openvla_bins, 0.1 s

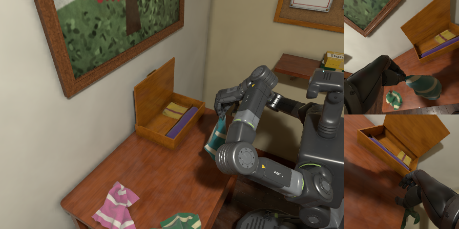R 315 -28 1388, -1 79 62, -88 -29 37, 33, tips 15 23 124, 21 71 126, 4 71 126, -12 71 121, -28 73 109. L 204 -12 1015, -9 76 64, 94 28 -21, 0, tips 12 -43 125, 19 -49 125, 3 -49 127, -12 -47 122, -28 -49 109. Camera 982, 0 -78 -62

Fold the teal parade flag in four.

128 128 128 128 128 128 89 128 128 128 128 128 128 128 128 128 128 128 128 128 128 128 130 134 131 128 128 128 1 128 128 128 128 128 128 128 128 128 128 128 128 128 128 128
